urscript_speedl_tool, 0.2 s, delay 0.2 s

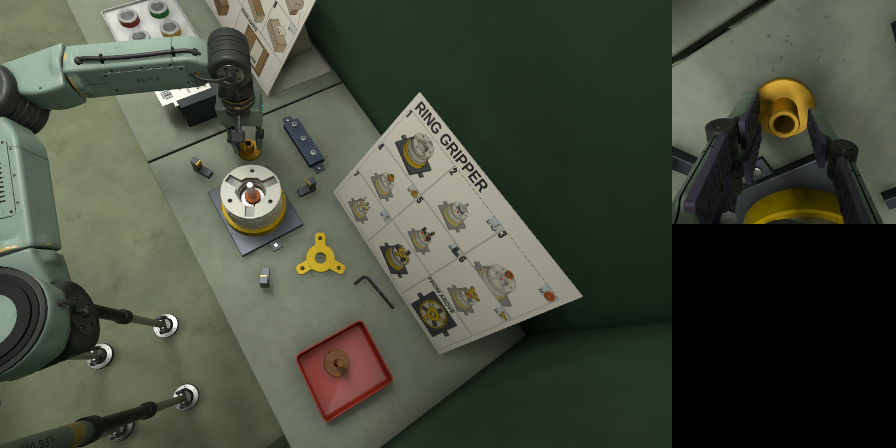R -125 721 465, 0 100 0, 100 0 4, 37. Base. Camera 760, 10 93 35, 99 -11 0

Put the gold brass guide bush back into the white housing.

speedl(in_tool([0.000, 0.000, 0.000, 0.00, 0.00, 0.00]), a=5)
rq_move(255)
set_base([0.000, 0.000, 0.00])
